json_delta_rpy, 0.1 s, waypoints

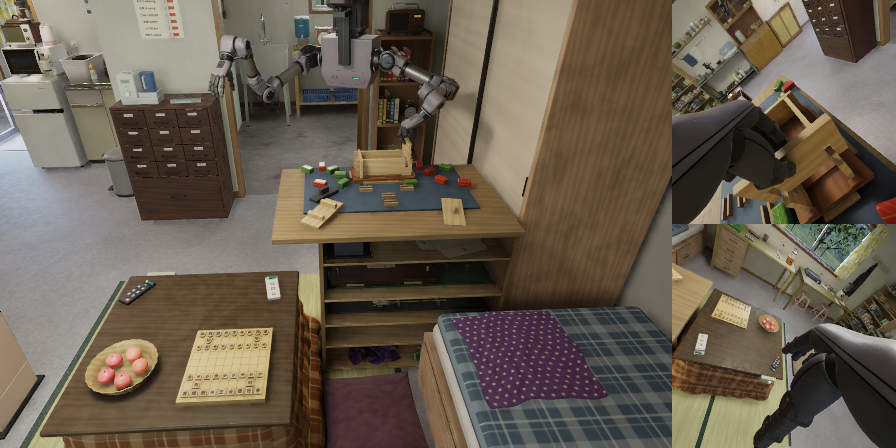R 593 -425 391, 0 0 -100, 100 0 0, 96, tips 15 -12 123, 26 105 124, 5 106 125, -16 106 122, -40 102 103. L 421 421 185, 1 -3 -100, -29 96 -3, 6, tips 15 -37 124, 22 -59 125, 5 -58 125, -12 -41 58, -27 -37 55. Base. Camera 2349 764 914, -80 -29 -52, -34 94 -1

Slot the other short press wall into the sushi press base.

{"right": {"position": {"x": 0.1, "y": 0.0, "z": -0.4}, "thumb": {"thumb_x": 0.0, "thumb_y": 0.1, "thumb_z": 0.0}}, "left": {"position": {"x": 0.0, "y": 0.2, "z": -8.0}, "rotation": {"roll": -0.5, "pitch": 0.2, "yaw": 0.5}, "grip": 0.00, "thumb": {"thumb_x": 2.9, "thumb_y": -21.5, "thumb_z": -8.6}, "index": {"index_x": -1.0, "index_y": 10.9, "index_z": -3.9}, "middle": {"middle_x": 0.0, "middle_y": 10.8, "middle_z": -5.8}, "ring": {"ring_x": 0.2, "ring_y": 0.9, "ring_z": 0.4}, "little": {"little_x": -0.2, "little_y": 0.1, "little_z": 0.0}}, "base": {"forward": -0.2, "left": 0.2, "turn_left": 0.0}}
